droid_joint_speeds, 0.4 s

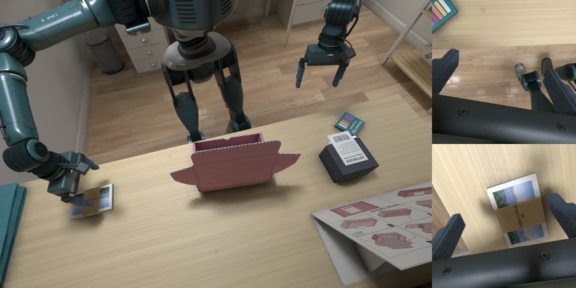R joints 94 83 -112 85 99 -71 -76, 399 -525 100, 3 11 -99, 97 -26 0, 109. L joints 115 68 -123 124 86 -66 31, 403 267 174, 19 -9 -98, -42 -91 0, 110. Torso joints 424. Base. Camera 769 -218 697, -49 15 -86, 39 92 -7

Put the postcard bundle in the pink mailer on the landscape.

[0.00, -0.16, -0.30, -0.45, 0.21, 0.21, -0.36, 0.01, 0.00, 0.01, 0.00, 0.00, 0.00, 0.00, 0.00, 0.00, -0.001, 0.000, 0.000, 0.000]
